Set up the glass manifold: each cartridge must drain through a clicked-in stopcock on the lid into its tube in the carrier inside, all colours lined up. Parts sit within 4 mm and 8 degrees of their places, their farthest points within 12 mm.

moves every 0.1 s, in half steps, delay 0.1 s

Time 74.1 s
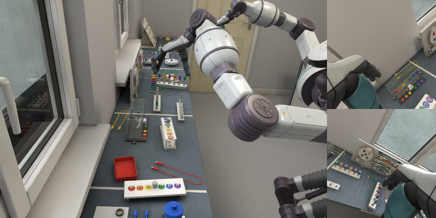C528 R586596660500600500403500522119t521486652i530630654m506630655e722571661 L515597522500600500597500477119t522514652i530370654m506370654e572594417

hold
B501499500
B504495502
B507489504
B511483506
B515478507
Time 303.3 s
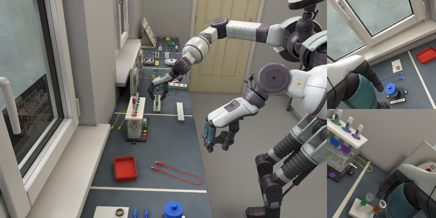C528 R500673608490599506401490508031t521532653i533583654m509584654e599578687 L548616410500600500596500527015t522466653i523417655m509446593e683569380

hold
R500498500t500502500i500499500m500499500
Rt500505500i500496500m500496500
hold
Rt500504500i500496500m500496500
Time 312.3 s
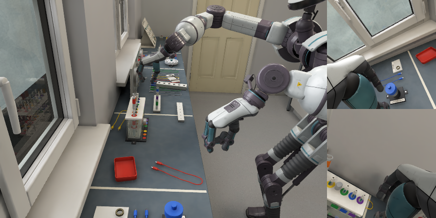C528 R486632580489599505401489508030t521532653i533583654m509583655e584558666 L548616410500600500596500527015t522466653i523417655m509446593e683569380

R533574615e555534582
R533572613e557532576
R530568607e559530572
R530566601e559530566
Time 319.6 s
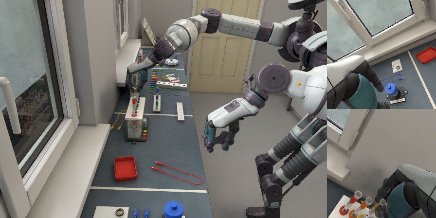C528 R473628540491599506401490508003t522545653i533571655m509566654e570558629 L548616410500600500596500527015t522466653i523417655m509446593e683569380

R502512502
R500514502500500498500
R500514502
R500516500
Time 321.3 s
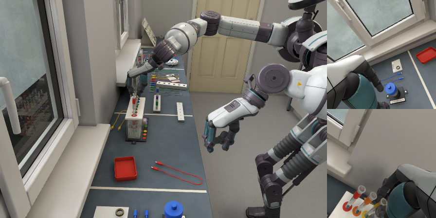C528 R473634540493600504401493509002t521546653i534571654m509566654e569562629 L548616410500600500596500527015t522466653i523417655m509446593e683569380

Rt500499500m500501500
Rt500499500i500501500m500502500
Rt500497500i500503500m500504500
Rt500493500i499507500m500511501
Rt501491501i499511500m500517501
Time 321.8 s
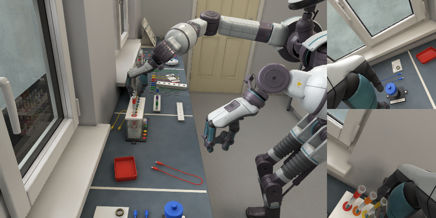C528 R473634540493600504401493509007t521544653i534574655m508568653e569562629 L548616410500600500596500527015t522466653i523417655m509446593e683569380

Ri499508500
Ri500502500m500505500
Rt500499500m501499500
R500498500
R498484500i500499500
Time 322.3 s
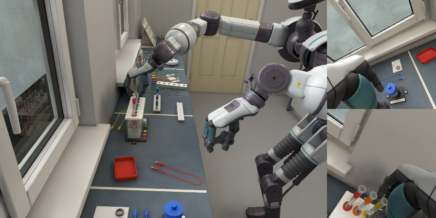C528 R473634540493600504401493509027t522535654i533582655m509583654e569562629 L548616410500600500596500527015t522466653i523417655m509446593e683569380

R496466498t500498500i500501500m500501500
R498444500500498500500e504468502
R504432506500496500500t500498500e509460514
R515426531500492502500m500501500e516458543
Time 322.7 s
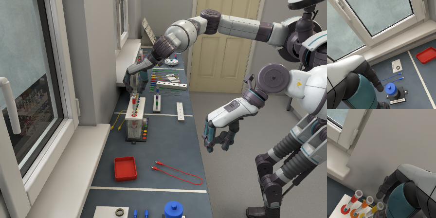C528 R472630540493600504401493508028t521534653i534582655m509582654e570559629 L548616410500600500596500527015t522466653i523417655m509446593e683569380

R526438559500490500500e525464573
R537474581500490500500e532482595
R542518592500492500500e534502601
R542554590500492500500
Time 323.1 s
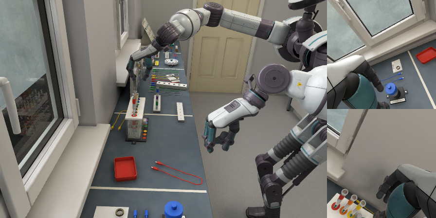C528 R478616550492600504400492502030t521533653i534583655m509583654e574551643 L548616410500600500596500527015t522466653i523417655m509446593e683568380

R537570581500490500500
R535580577500490498500
R535582575500490498500e535534573
R535580575500492500500
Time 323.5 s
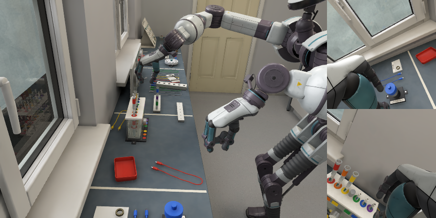C528 R486629568491599504401491495030t521533653i534583655m509583654e582558662 L548616410500600500596500527015t522466653i523417655m509446593e683569380

R535578575500492500500
R535582575500492500500
R533578573500492500500e542536560
R531572567500492500500e540528552
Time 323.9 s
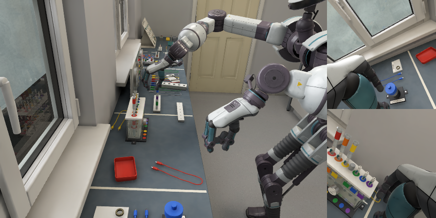C528 R493645584490599504401490489030t521533653i534583655m509583654e590566677 L548616410500600500596500527015t522466653i523417655m509446593e683569380

R528562559500492500500e538526547
R524556547502494500500e531526537
R517546535500494500500e523522525
R509534520
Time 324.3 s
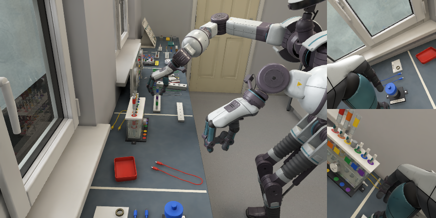C528 R500659596489599504402490483030t521533653i534583655m509583654e598572687 L548616410500600500596500527015t522466653i523417655m509446593e683569380

R502526508
R500516500
hold
hold
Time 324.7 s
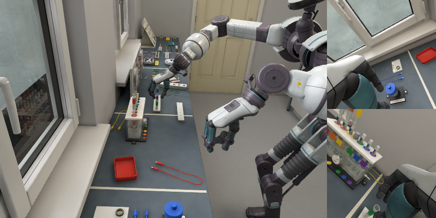C528 R501665599489599503402490482030t521533653i534583655m509583654e600575688 L548616410500600500596500527015t522466653i523417655m509446593e683569380

hold
R498510502502500502500
R496520502
R496528500
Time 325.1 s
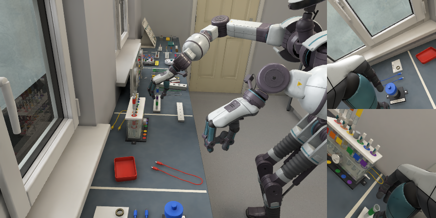C528 R500666599488599504402489482030t521533653i534583655m509583654e600576688 L548616410500600500596500527015t522466653i523417655m509446593e683569380

R498530498
R500530500
R500522502e498508498
R500512500e498500498
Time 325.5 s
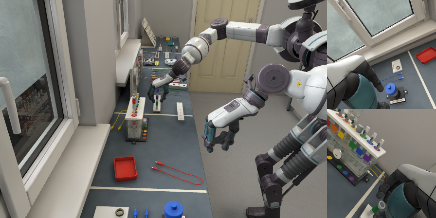C528 R500672599488599504402489482030t521533653i534583655m509583654e599580687 L548616410500600500596500527015t522466653i523417655m509446593e683569380

R500504500500498500500
hold
Rt500502500i500498500m500499500
Rt500506500i500495500m500495500
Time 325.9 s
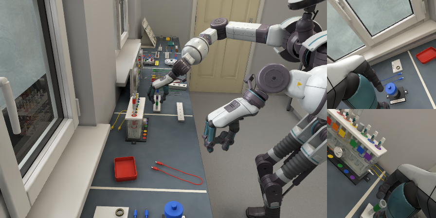C528 R500673599488599504402489481030t521533653i534583655m509583654e599580687 L548616410500600500596500527015t522466653i523417655m509446593e683569380

Ri500495500
Rt500505500i500495500m500495500
Rt500505500i500495500m500495500
Rt500505500i500495500m500495500
